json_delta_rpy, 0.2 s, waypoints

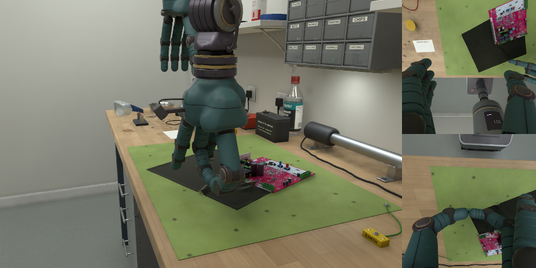R 657 -182 70, 1 4 -100, -4 100 4, 2, tips 0 -17 208, 37 145 222, 0 13 211, -37 145 222. L 719 221 302, 0 0 -100, 0 -100 0, 202, tips 0 120 232, 37 -117 234, 0 -117 234, -37 -117 234. Camera 419 -761 353, 33 91 -26, 94 -34 0

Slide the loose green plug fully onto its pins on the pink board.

{"right": {"position": {"x": 39.5, "y": 35.7, "z": 6.3}, "rotation": {"roll": -0.5, "pitch": 0.3, "yaw": 4.5}, "grip": 0.00, "thumb": {"thumb_x": 0.0, "thumb_y": 3.0, "thumb_z": -1.0}, "index": {"index_x": 0.0, "index_y": 4.4, "index_z": -3.4}, "middle": {"middle_x": 0.0, "middle_y": -3.9, "middle_z": -1.8}, "ring": {"ring_x": 0.0, "ring_y": 4.4, "ring_z": -3.4}}, "left": {"position": {"x": 1.3, "y": -0.2, "z": -0.9}}}
